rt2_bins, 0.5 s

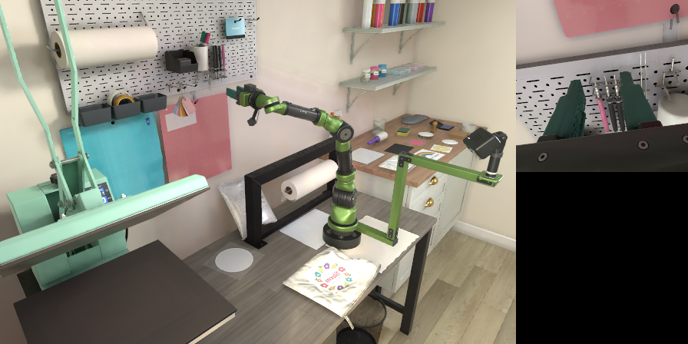R 295 -351 1429, -6 -99 9, 100 -6 0, 40. Camera 1216 735 1721, -63 -66 -41, -71 70 -2

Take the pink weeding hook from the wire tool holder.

0 116 118 145 94 119 169 202
